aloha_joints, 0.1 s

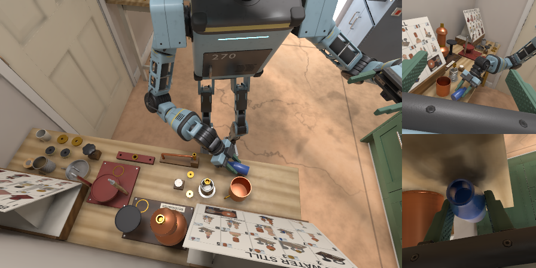R joints 36 20 -39 107 -143 60 157, 460 -20 35, 38 61 -69, -88 46 -8, 42. L joints 45 51 14 109 -49 81 -47, 424 299 434, 16 -98 -11, -99 -16 -5, 110. Torso joints 439. Base. Camera 777 -186 900, -49 3 -87, 7 100 -1
[0.778, 0.889, 0.237, 1.905, -0.859, 1.414, -0.813, 1.00, 0.632, 0.343, -0.675, 1.873, -2.500, 1.043, 2.737, 0.38, 0.439, 0.000, 0.000, 0.000]

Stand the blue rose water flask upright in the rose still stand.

[0.781, 0.890, 0.237, 1.905, -0.858, 1.414, -0.812, 1.00, 0.707, 0.362, -0.681, 1.947, -2.456, 1.176, 2.780, 0.29, 0.439, 0.000, 0.000, 0.000]
